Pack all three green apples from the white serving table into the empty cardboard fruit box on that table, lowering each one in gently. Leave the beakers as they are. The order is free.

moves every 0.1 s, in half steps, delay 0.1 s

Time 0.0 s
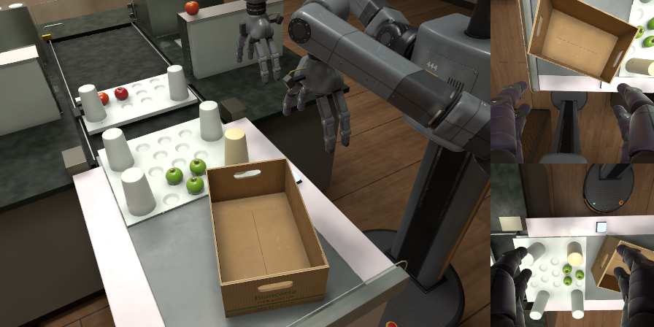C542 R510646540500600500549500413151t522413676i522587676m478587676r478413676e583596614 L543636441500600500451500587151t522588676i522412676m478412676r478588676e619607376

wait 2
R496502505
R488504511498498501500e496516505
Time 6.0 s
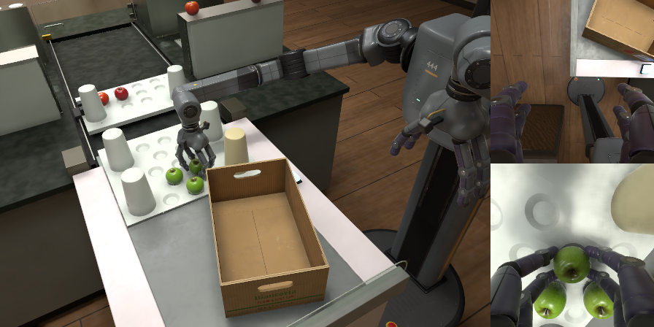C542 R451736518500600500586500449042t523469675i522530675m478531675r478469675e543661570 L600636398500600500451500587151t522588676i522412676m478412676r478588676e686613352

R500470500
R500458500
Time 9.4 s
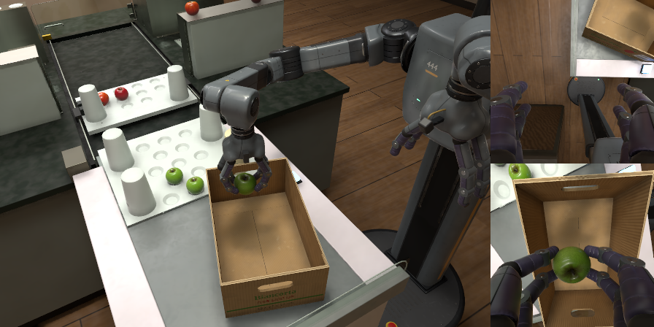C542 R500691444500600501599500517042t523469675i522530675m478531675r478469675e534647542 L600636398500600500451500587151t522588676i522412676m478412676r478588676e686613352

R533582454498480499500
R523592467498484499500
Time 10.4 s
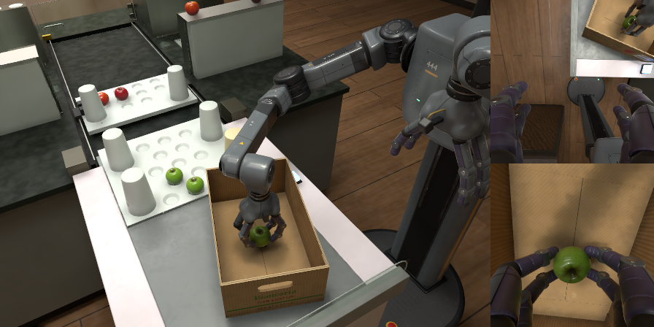C542 R509732432500600501594500533042t522469675i522530675m478531675r478469675e538661533 L600636398500600500451500587151t522588676i522412676m478412676r478588676e686613352

Ri501488497m501485496r501514496
Ri501488497m501485496r501515496
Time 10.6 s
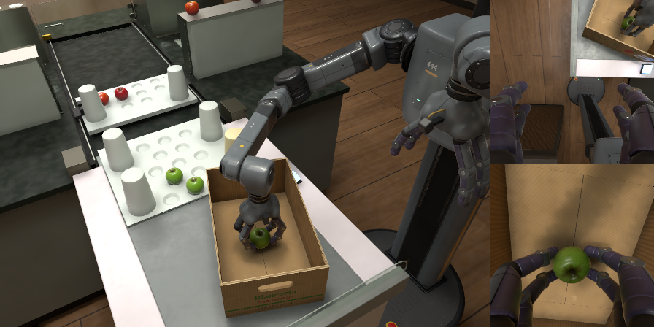C542 R509733432500600501594500533042t522469675i522530675m478531675r478469675e539662533 L600636398500600500451500587151t522588676i522412676m478412676r478588676e686613352

Ri501488497m501485496r501515496
Ri501488497m501485496r501514496
R500504500i501488497m501485496r501514496
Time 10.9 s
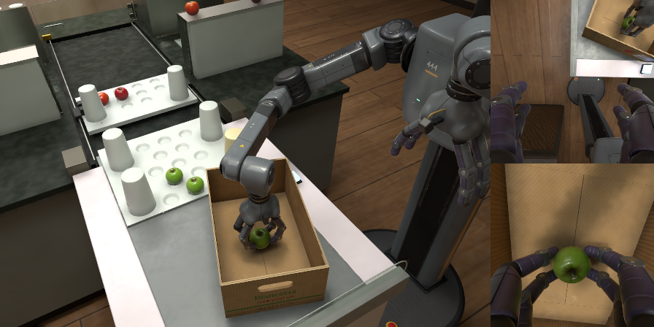C542 R509733432500600501594500533042t522469675i522530675m478531675r478469675e539662533 L600636398500600500451500587151t522588676i522412676m478412676r478588676e686613352

R500508500i501488497m501485496r501515496
R500510500i501488497m501485496r501515496
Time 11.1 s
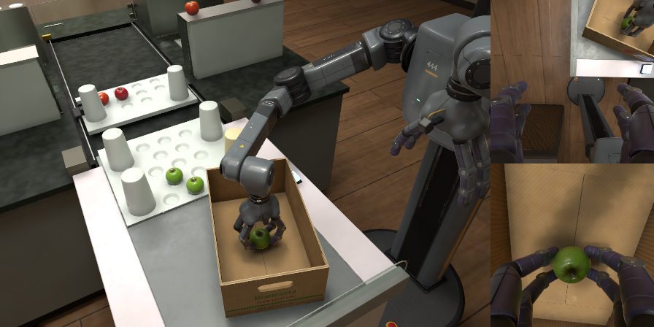C542 R509734432500600501594500533042t522469675i522530675m478531675r478469675e539662533 L600636398500600500451500587151t522588676i522412676m478412676r478588676e686613352

R500510500i501488497m501485496r501515496
R502510501i501488497m501485496r501514496
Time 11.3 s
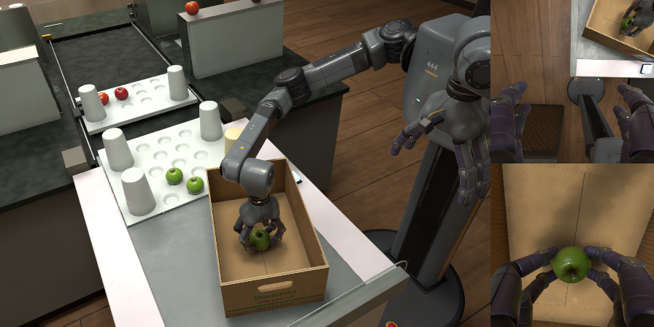C542 R509735431500600501594500533042t522469675i522530675m478531675r478469675e539662533 L600636398500600500451500587151t522588676i522412676m478412676r478588676e686613352

R500498500i501488497m501485496r501514496
R500498500i501488497m501485496r501514496
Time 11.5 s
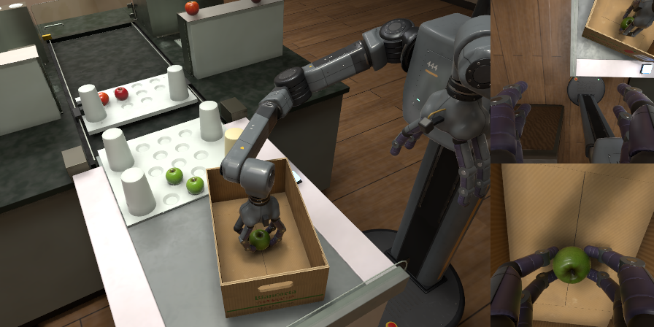C542 R509735432500600500594500533042t522469675i522530675m478531675r478469675e539662533 L600636398500600500451500587151t522588676i522412676m478412676r478588676e686613352

R500500500i501488497m501485496r501514496
Ri501488497m501485496r501514496
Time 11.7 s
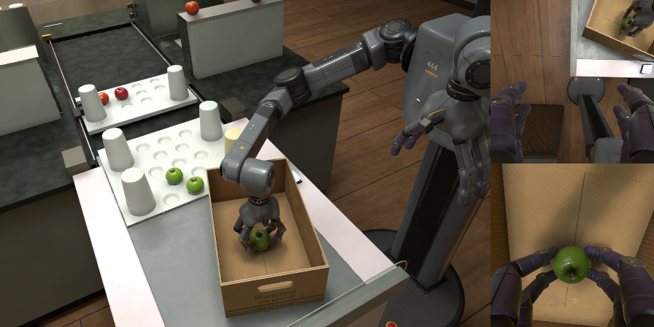C542 R509735431500600501594500533042t522469675i522530675m478531675r478470675e539662533 L600636398500600500451500587151t522588676i522412676m478412676r478588676e686613352

Ri501488497m501485496r501514496
Ri501488497m501485496r501514496
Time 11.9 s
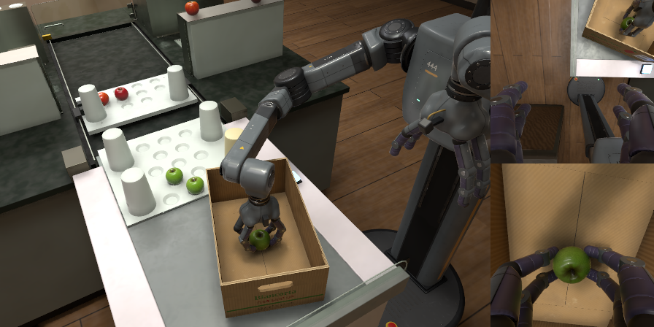C542 R509735431500600501594500533042t522469675i522530675m478531675r478469675e539662533 L600636398500600500451500587151t522588676i522412676m478412676r478588676e686613352

Rt500507498i501491498m501488497r501511497
R500498500t500503499i500496499m500495499r500504499
R500496500t500499500i500501500m500501500r500499500
Rt500498500i500502500m500502500r500498500
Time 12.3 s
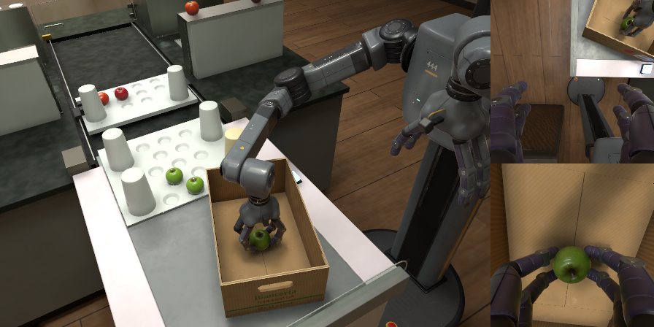C542 R509735432500600501594500533042t522469675i522530675m478531675r478469675e539662533 L600636398500600500451500587151t522588676i522412676m478412676r478588676e686613352

R502496501t500497500i500503500m500503500r500497500
R502486501t500496500i500504500m500504500r500497500
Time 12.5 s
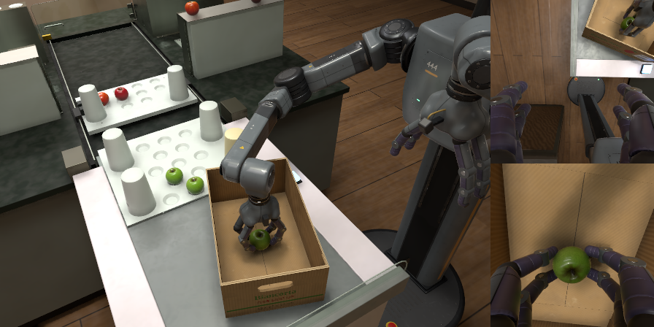C542 R509735432500600501594500533045t522467675i522531675m478533675r478467675e539662533 L600636398500600500451500587151t522588676i522412676m478412676r478588676e686613352

R500470500t500488500i500514500m500512500r500488500
R500442500t500480501i500522501m500519501r500477501
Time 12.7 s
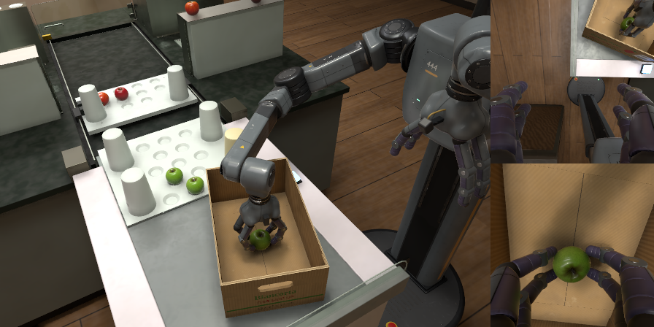C542 R509734432500600501594500533050t522465675i522534675m478535675r478465675e539662533 L600636398500600500451500587151t522588676i522412676m478412676r478588676e686613352

R500420500t500479501i500523501m500521501r500477501
R500404500i500514500r500486500
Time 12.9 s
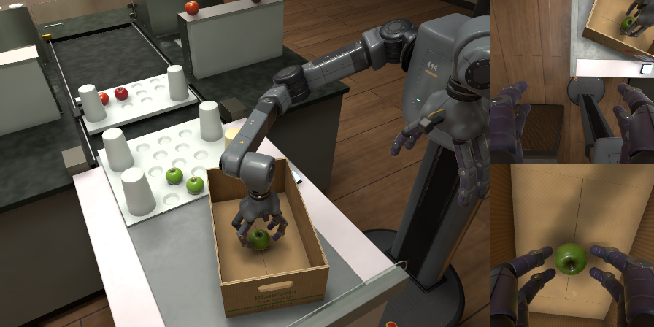C542 R509728432500600500594500533072t522454675i522545676m478545676r478455676e538660533 L600636398500600500451500587151t522588676i522412676m478412676r478588676e686613352

R499398502500498500500
R491398510502492501500i500502500
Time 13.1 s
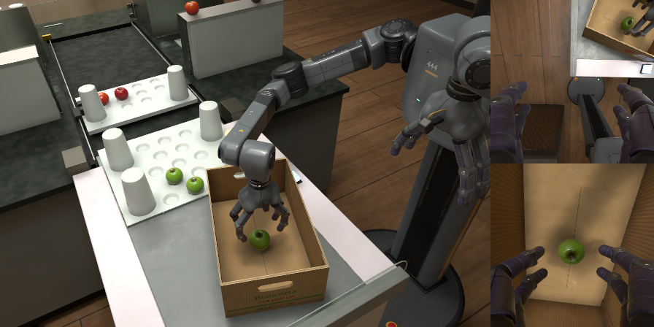C542 R509717431499600500594500533096t523442676i522557676m478557676r478442676e537656534 L600636398500600500451500587151t522588676i522412676m478412676r478588676e686613352

R481402521503486503500
R467414538505482504500
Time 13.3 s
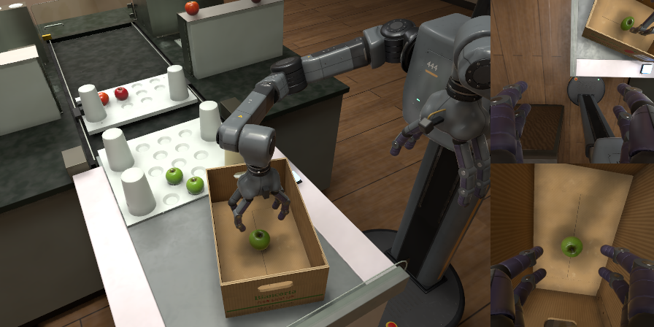C542 R508706432499600500593501536099t523441676i522559676m478558676r478441676e535651534 L600636398500600500451500587151t522588676i522412676m478412676r478588676e686613352

R452432554507480504500m500501500
R442452566506478506500
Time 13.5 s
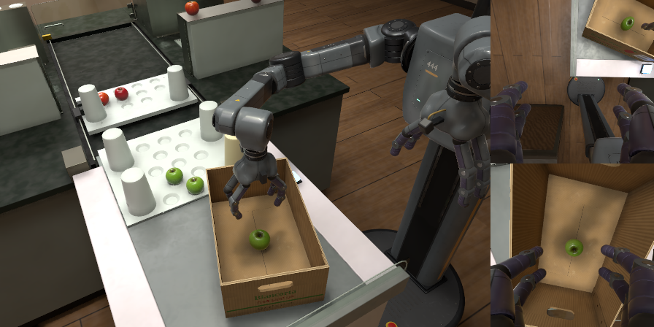C542 R504696436497600502591502542100t523441676i522559676m478559676r478441676e534647536 L600636398500600500451500587151t522588676i522412676m478412676r478588676e686613352

R436470572506476506500
R433484576508474509500
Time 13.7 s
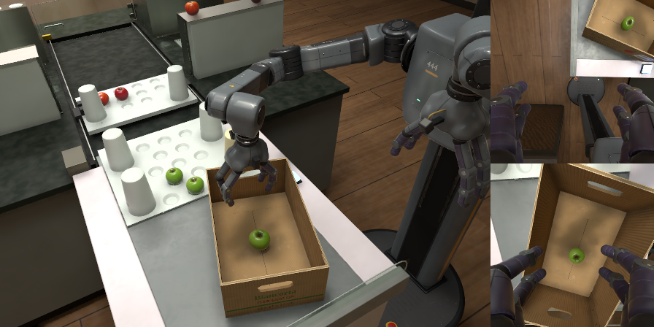C542 R500691441495600503588503548100t523441676i522559676m478559676r478441676e533643541 L600636398500600500451500587151t522588676i522412676m478412676r478588676e686613352

R430494577508472509500
R432498577508470509500
